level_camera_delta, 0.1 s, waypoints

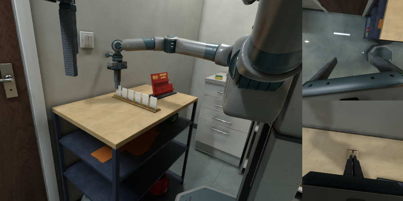R -203 296 1071, 0 100 0, 61 0 79, 4. L -183 64 271, 0 100 0, 38 0 92, 128. Base. Camera 369, 2 33 94, 100 -7 0

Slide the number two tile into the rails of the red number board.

R531443519501499500496 L500500499500500500500 B500500500
